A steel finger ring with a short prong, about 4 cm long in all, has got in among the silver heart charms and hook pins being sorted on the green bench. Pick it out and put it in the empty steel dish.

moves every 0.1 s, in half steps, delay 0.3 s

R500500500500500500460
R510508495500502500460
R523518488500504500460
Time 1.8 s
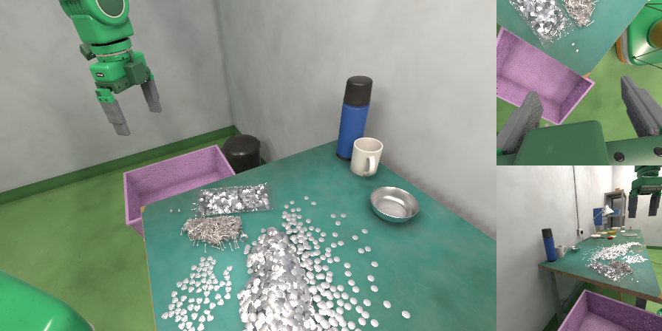C538 R437565379500600500461500408094e406461330

R538530481500508500460
R552542473500510500472
R561550467500510500500
R569556462500512500500
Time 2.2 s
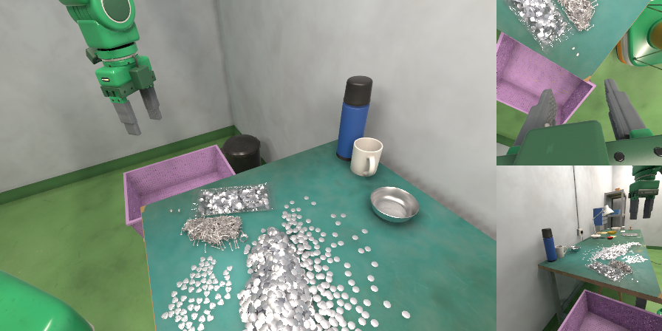C538 R442569376499600500457500409044e410463330

R573558462500512498500
R575558461500512498500
R573560462500512498500
R571562464500512498500e569540490
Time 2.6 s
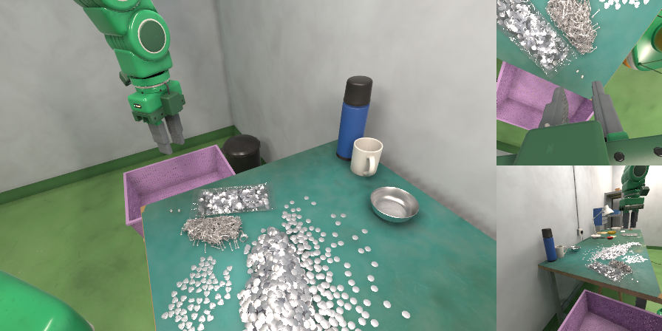C538 R457582369499600500450499414031e423470330

R571566466502512498500
R568568468502512498500
R562574469500512498500
R556580473500510496500
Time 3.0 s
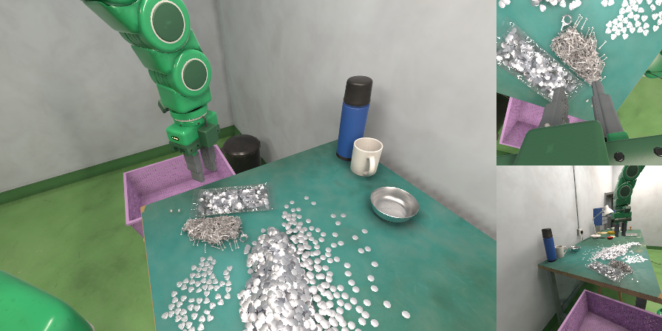C538 R472596360499600500442499419031e439479327

R542578478500510496500
R527570486502512498500
R515552493502512498500
R508538497500508498500
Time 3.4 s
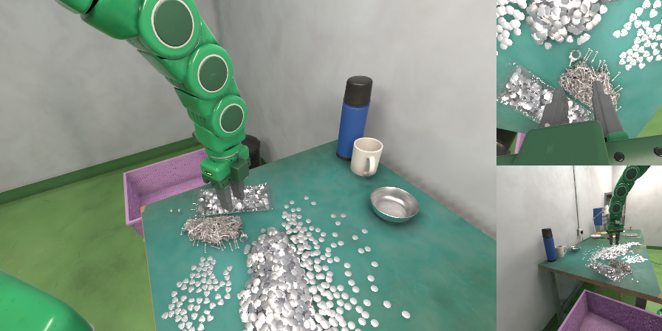C538 R484613354499600499435499424031e452492329

R504522500500504498500
R502508500
hold
hold
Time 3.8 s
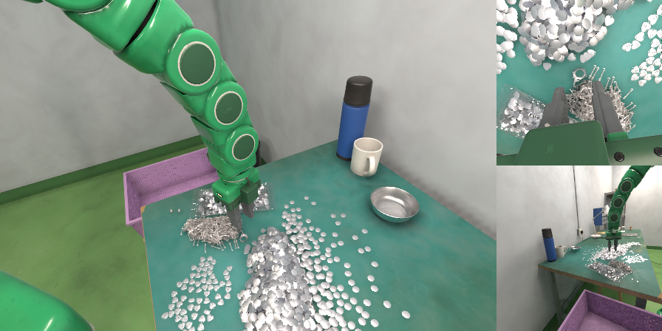C538 R486623353500600500431500428031e456498330

R498514502
R496530504
R496540504
R496546504
R496546502
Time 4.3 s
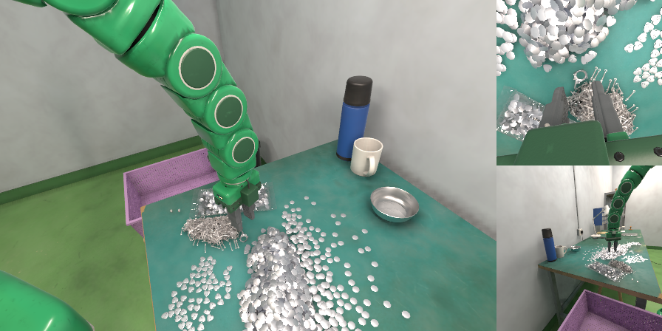C538 R486625353500600500430500428031e457501332

R498542502
R498534500
R498526498
R500516500
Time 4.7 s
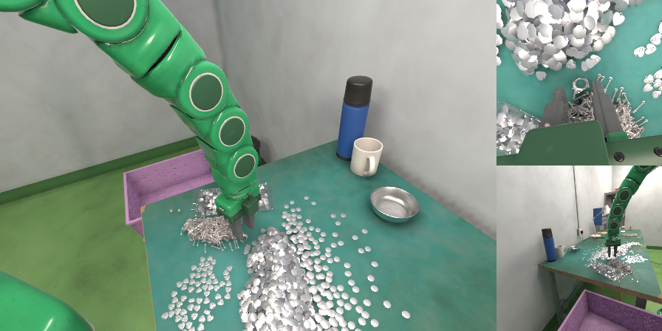C538 R486635354500600500431500428031e460508335

R500508500
R500504500
hold
hold
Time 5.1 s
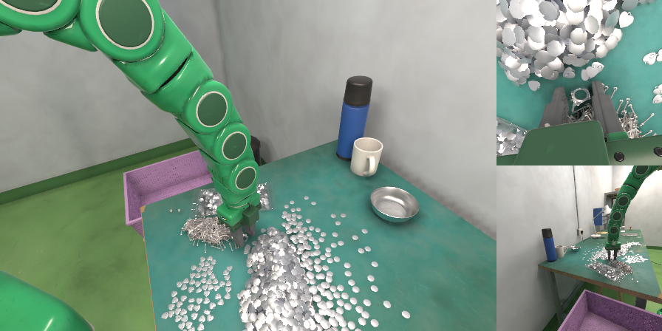C538 R485640354500600500430500428031e462512336

hold
R500498500500500500470
hold
hold
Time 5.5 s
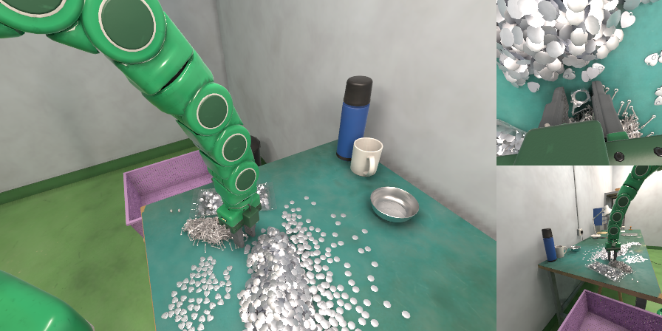C538 R485641354500600500430500428031e462512336

hold
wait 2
R500488500
R502474500
R508458501
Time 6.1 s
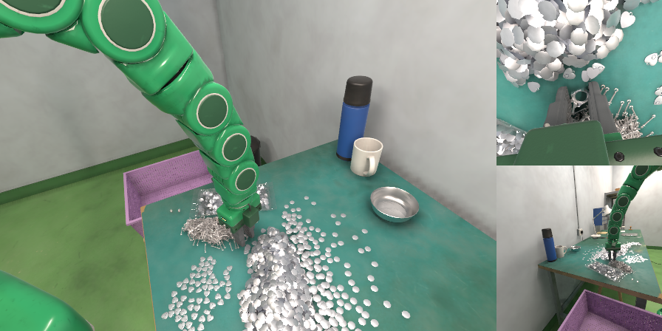C538 R485641354500600500431500428023e462512336

R514446503
R535438505500500500500e504462476
R559438509502500496500
R579454509503500494500
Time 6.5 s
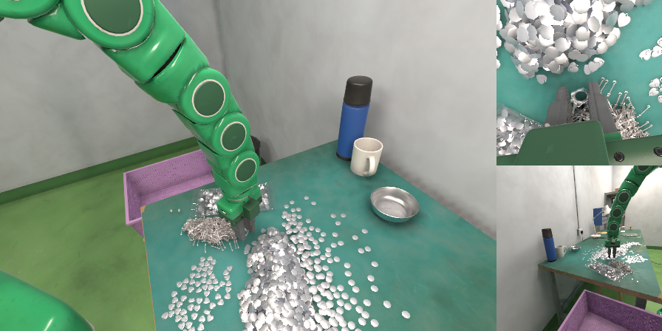C538 R487632354500600500431500428023e459505334

R591472512503500492500
R600486514503500492500
R600498514503500492500
R604498515505500490500
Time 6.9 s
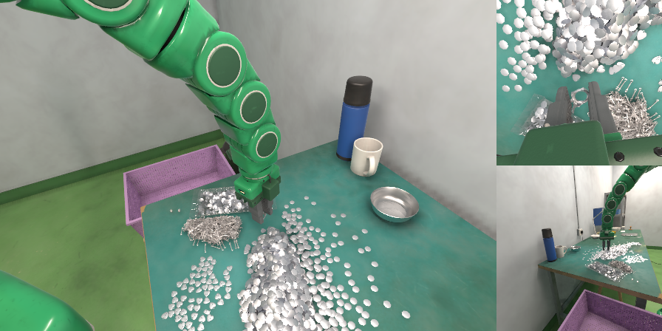C538 R501622356503600502430503428023e463501330

R602500515503500490500
R600502516503500490500
R604498517505500488500
R602502515505500490500
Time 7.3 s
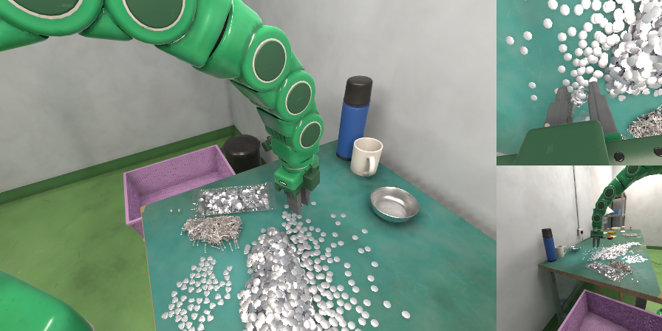C538 R525621359508600504431509428023e476508330

R602502513505500490500
R604500515505500490500
R602500515503500490500
R594502514503500490500
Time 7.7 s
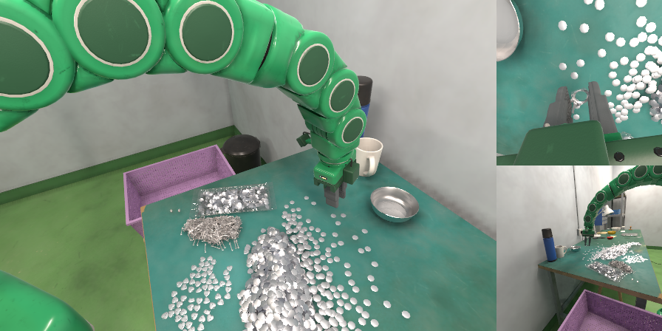C538 R548620362514599507431515429023e487517331

R590504514505500490500
R577510513503500490500
R569512510503500492500
R549518508
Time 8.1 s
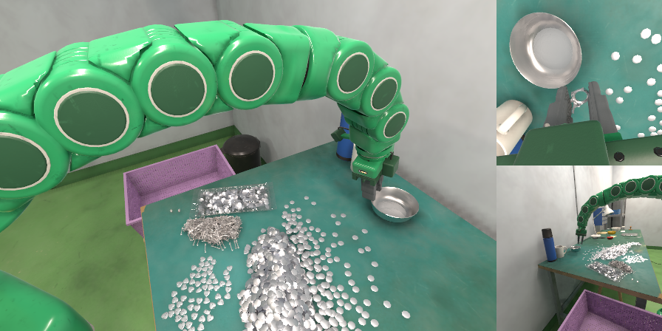C538 R569620365520598509432520430023e497531333

R531518505502500496500
R512516505
hold
hold
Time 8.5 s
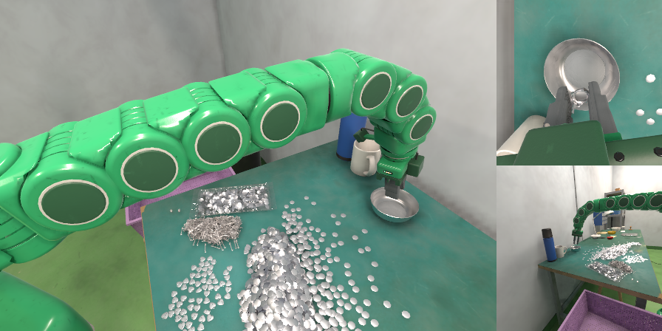C538 R580622366523597510432523430023e502543334

hold
R502516502
R504534504
R506544503
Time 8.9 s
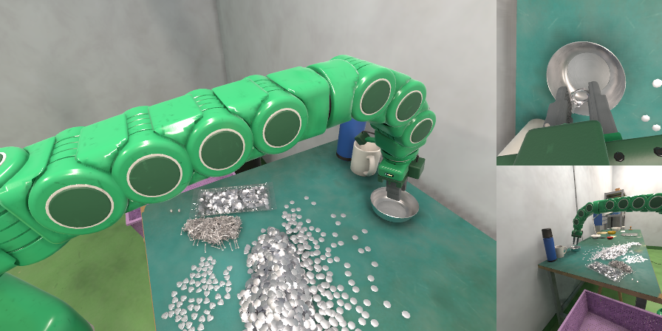C538 R581624367524597511433524430023e503545335

R506544503
R506538501
R504530500
R500522500
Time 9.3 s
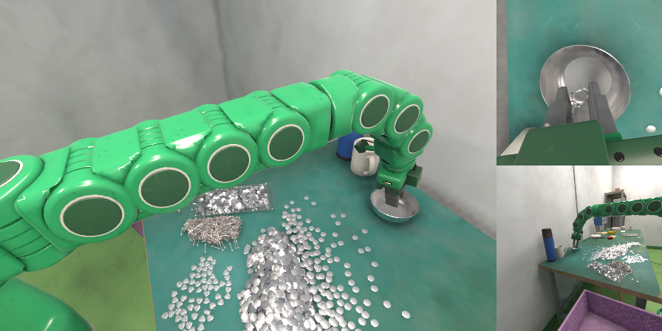C538 R582633367523597510433524430023e504554335

R500514500
R500506500
hold
hold
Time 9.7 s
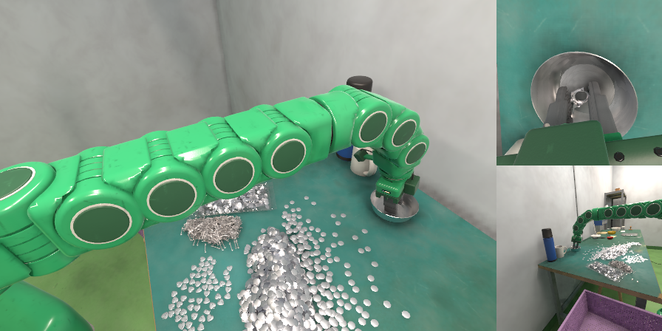C538 R582637368524597511433524430023e505558336

R500500500500500500511
hold
hold
hold
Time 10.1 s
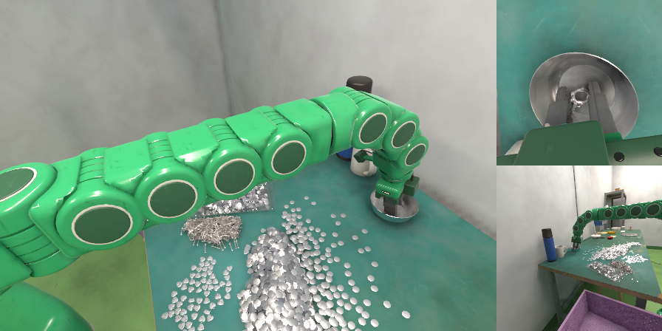C538 R582638368524597511433524430027e505558336

R498498498
R498486498
R498472498
R494454499
R490438497
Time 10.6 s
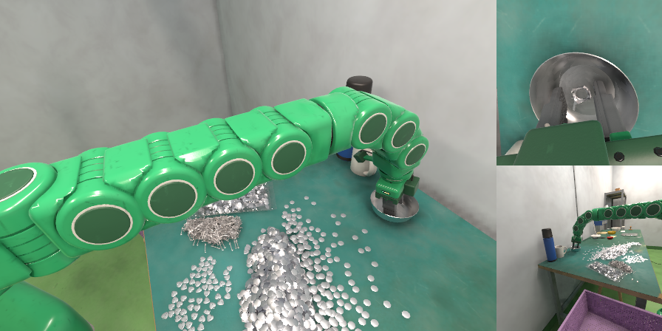C538 R582638367524597510433524430034e504557335

R483424493
R475424488
R471426486
R469440487
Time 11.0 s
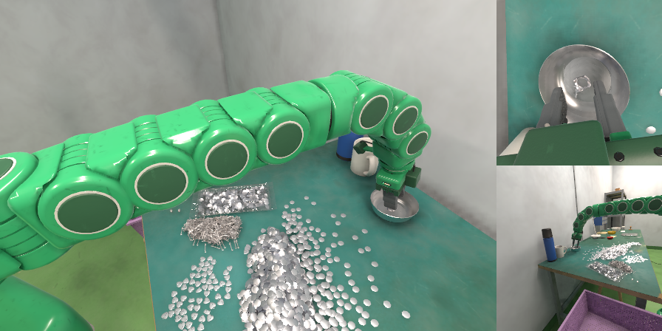C538 R581628367524596511433525430034e503548335

R477452490
R481472492
R492482497
R498492498
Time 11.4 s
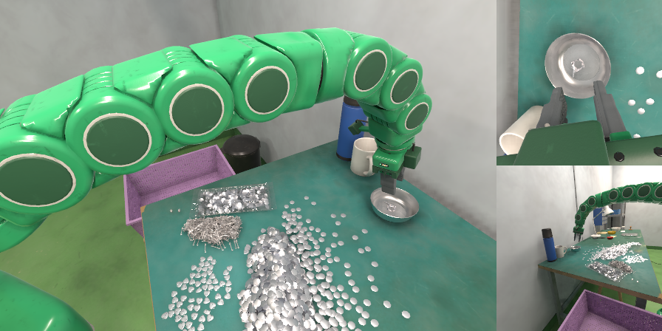C538 R574612364525596511433525430034e497527331

hold
hold
hold
hold
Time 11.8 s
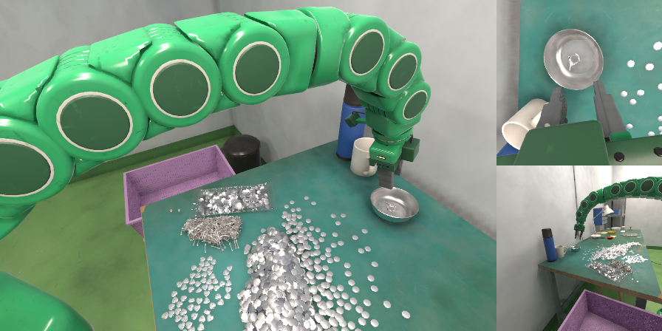C538 R572609363524596511433524430034e496525331

hold
hold
hold
hold
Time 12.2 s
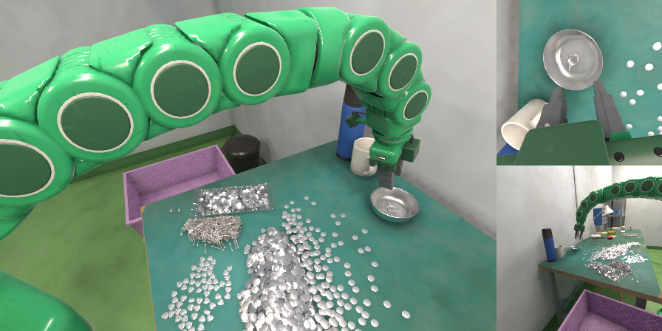C538 R572609363524597511433524430034e496525331

hold
hold
hold
hold
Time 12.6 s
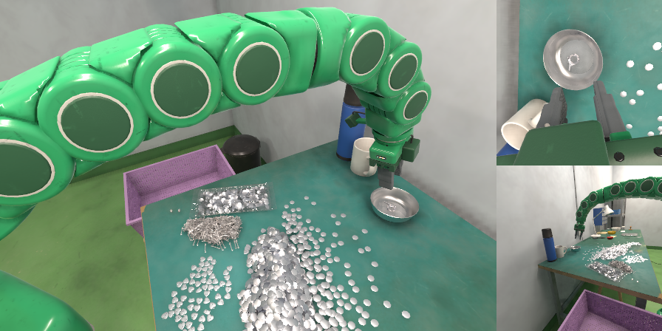C538 R572609363524597511433524430034e496525331

done
